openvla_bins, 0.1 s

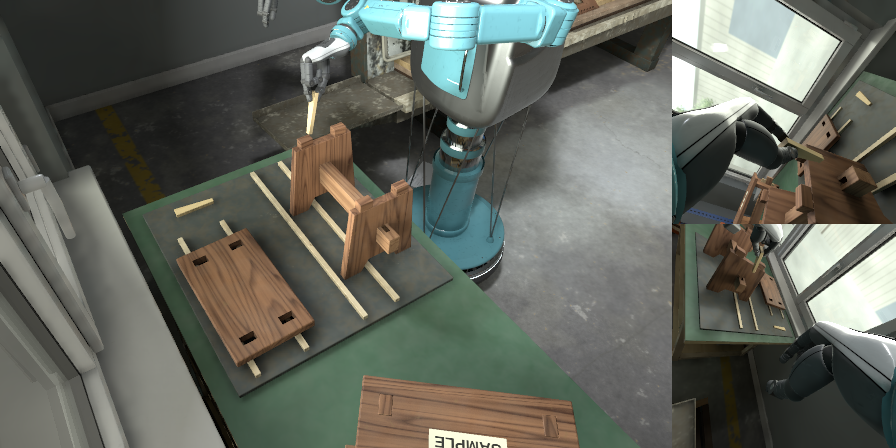R -183 -565 1473, -10 70 71, -27 66 -70, 21, tips 15 22 124, 15 72 125, 7 44 74. L -53 -297 1243, -11 96 25, 73 -9 67, 0, tips 16 -36 124, 17 -55 126, 6 -45 63. Base. Camera 986, 0 -69 -73

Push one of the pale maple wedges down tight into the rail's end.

126 125 133 129 134 125 56 128 128 128 128 128 128 128 128 128 129 133 133 126 127 129 1 128 128 128 128 128 128 128 128 128 128 128 128
